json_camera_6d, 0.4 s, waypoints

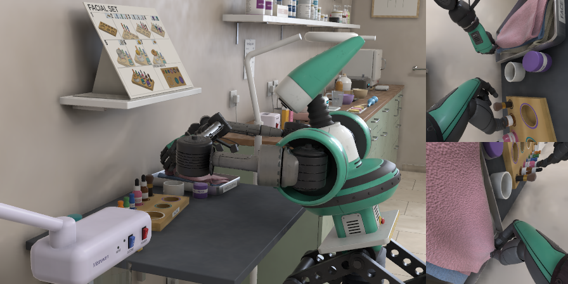R -163 95 2215, -50 59 64, -51 40 -76, 0, tips 13 35 126, 22 49 125, 5 49 126, -13 47 122, -28 49 110. L -125 93 1944, -59 80 -10, 39 17 -90, 32, tips 15 -14 124, 15 -79 125, 7 -44 74, -10 -40 66, -22 -39 60. Base. Camera 1343, 2 -98 -18
{"right": {"position": [-0.163, 0.095, 2.215], "rotation": [0.703, 0.704, -0.103, -0.510, 0.397, -0.763], "gripper": 0.000, "thumb": [0.013, 0.035, 0.126], "index": [0.022, 0.049, 0.125], "middle": [0.005, 0.049, 0.126], "ring": [-0.013, 0.047, 0.122], "little": [-0.028, 0.049, 0.110]}, "left": {"position": [-0.125, 0.093, 1.944], "rotation": [0.706, 0.574, 0.415, 0.391, 0.173, -0.904], "gripper": 0.032, "thumb": [0.015, -0.014, 0.124], "index": [0.015, -0.079, 0.125], "middle": [0.007, -0.044, 0.074], "ring": [-0.010, -0.040, 0.066], "little": [-0.022, -0.039, 0.060]}, "base": [0.000, 0.000, 0.000]}

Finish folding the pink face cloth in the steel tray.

{"right": {"position": [-0.168, 0.095, 2.221], "rotation": [0.687, 0.715, -0.129, -0.539, 0.382, -0.751], "gripper": 0.000, "thumb": [0.019, 0.074, 0.107], "index": [0.018, 0.030, 0.116], "middle": [0.005, 0.038, 0.120], "ring": [-0.013, 0.047, 0.122], "little": [-0.028, 0.050, 0.110]}, "left": {"position": [-0.125, 0.093, 1.945], "rotation": [0.706, 0.574, 0.415, 0.391, 0.173, -0.904], "gripper": 0.032, "thumb": [0.015, -0.014, 0.124], "index": [0.014, -0.079, 0.125], "middle": [0.007, -0.044, 0.074], "ring": [-0.010, -0.040, 0.066], "little": [-0.021, -0.039, 0.059]}, "base": [0.000, 0.000, 0.000]}
